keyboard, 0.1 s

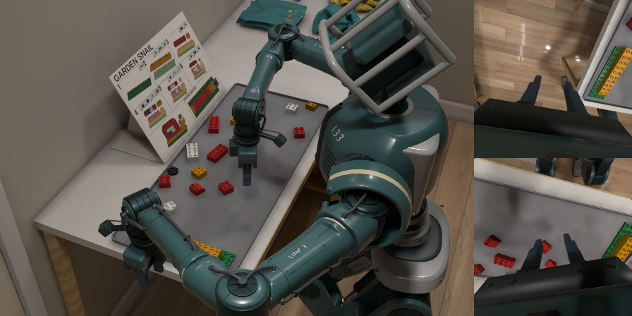R 20 1088 1196, 0 100 1, 1 1 -100, 42. L -188 1047 829, 0 100 -1, 42 1 91, 46. Base. Camera 1188, 0 65 76, 100 1 0

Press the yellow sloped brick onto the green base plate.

R> d12 r1 w23 q3
